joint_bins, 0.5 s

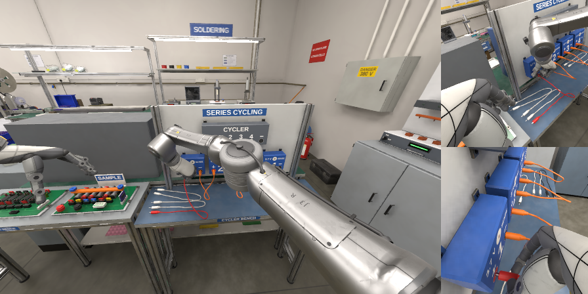R joints 99 2 -84 30 -103 91 -22, 747 121 894, 46 24 -85, -14 -93 -34, 0, tips 18 38 121, 19 61 123, 7 48 67, -11 47 60. L joints 33 109 -19 118 125 -53 13, 512 401 1060, -12 -32 -94, -94 34 1, 104, tips 9 10 133, 25 -112 135, 6 -113 135, -11 -113 131. Torso joints 609. Base. Camera 146 -4 1340, 90 -7 -44, -8 -100 0

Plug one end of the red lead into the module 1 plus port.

127 125 128 120 128 126 123 0 129 133 125 129 125 124 128 128 128 128 128 128 128 127 128 128 127 127 129 255 128 128 128 128 128 128 128 128 128 128 128 128 128 128 128 128
